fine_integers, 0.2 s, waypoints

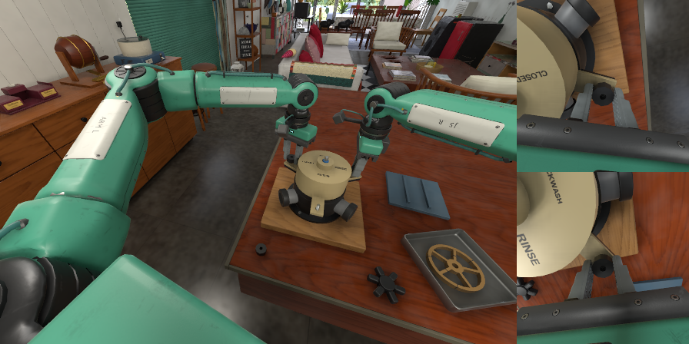R 670 -10 161, 0 1 -100, 99 13 0, 28. L 634 181 161, 0 0 -100, 23 97 0, 29. Base. Camera 132 40 557, 66 34 -67, 46 -89 0
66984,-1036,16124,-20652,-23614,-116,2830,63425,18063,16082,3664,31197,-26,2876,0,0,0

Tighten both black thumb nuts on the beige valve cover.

66821,-973,16043,-20541,-23643,2,3830,63332,17996,16128,3625,31173,-154,3876,-6,48,4
